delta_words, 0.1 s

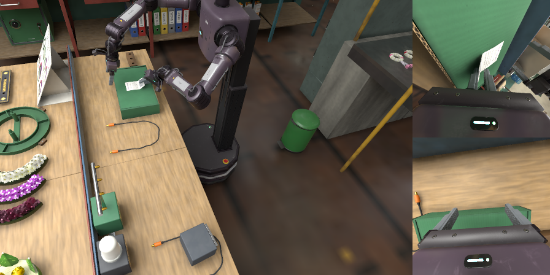R -464 1052 1297, -25 97 -8, -33 0 94, 110. L -280 1090 1317, -75 60 26, -66 -72 -23, 12. Base. Camera 1187, 7 76 64, 100 -9 0

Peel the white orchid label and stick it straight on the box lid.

R right 0 L down 1 tipaway 0 B500500500
